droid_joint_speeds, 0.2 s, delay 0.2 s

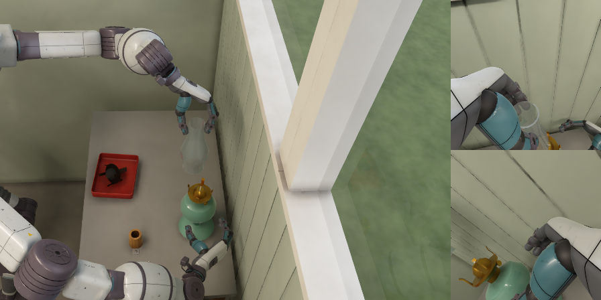R joints 104 43 -125 62 -145 -53 -48, 834 -218 916, -21 95 -21, 98 22 -2, 96, tips 22 0 153, 30 116 155, 6 116 154. L joints 99 25 -55 102 50 -91 81, 788 -51 1231, 7 -41 -91, -98 -18 1, 47, tips 22 -22 153, 29 -90 155, 5 -89 154. Torso joints 483. Base. Camera 716 -1026 2292, 11 64 -76, 99 -5 10

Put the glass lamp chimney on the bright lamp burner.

[0.00, 0.00, 0.00, 0.00, 0.00, 0.00, 0.00, 0.19, 0.000, 0.000, 0.000, 0.000, 0.000, 0.000, 0.000, 0.000, 0.000, -0.08, -0.08, -0.05, -0.14, 0.03, 0.22, -0.19, 0.73, 0.000, 0.000, 0.000, 0.000, 0.000, 0.000, 0.000, 0.000, 0.000, 0.000, 0.000, 0.000, 0.00]
